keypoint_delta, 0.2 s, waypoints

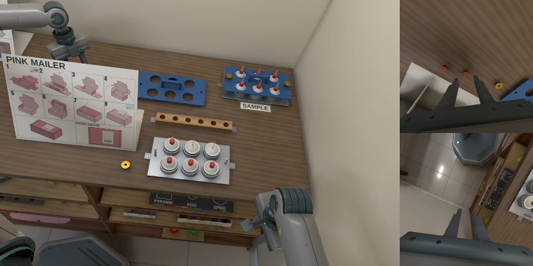R 255 817 199, 0 100 0, -20 0 98, 30. L -359 892 791, 16 97 -19, 75 0 66, 46. Base. Camera 950, 10 84 54, 99 -12 0

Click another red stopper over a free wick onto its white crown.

R500500500 L500506500 B500500500
